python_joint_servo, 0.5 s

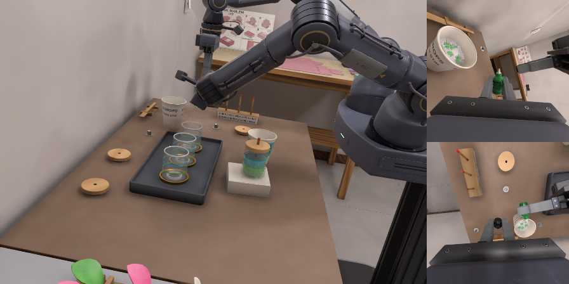R joints -7 58 16 55 -33 77 -151, 620 -90 177, 0 1 -100, 5 100 1, 18. L joints 12 66 17 75 56 46 -66, 616 -20 127, 20 -93 -30, -38 -36 85, 19. Torso joints 556. Base. Camera 485 1176 462, 6 -92 -39, -99 -12 12
right.servo_j([-0.128, 1.006, 0.274, 0.952, -0.569, 1.345, -2.638])
right.gripper.move(0.018)
left.servo_j([0.213, 1.146, 0.305, 1.313, 0.969, 0.799, -1.149])
left.gripper.move(0.019)
torso.move(0.556)
base.move(0.000, 0.000, 0.000)

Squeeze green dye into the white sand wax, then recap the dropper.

right.servo_j([0.158, 0.619, 0.378, 1.291, -0.261, 1.288, -2.512])
right.gripper.move(0.010)
left.servo_j([0.202, 1.194, 0.385, 1.164, 0.693, 1.211, -1.485])
left.gripper.move(0.014)
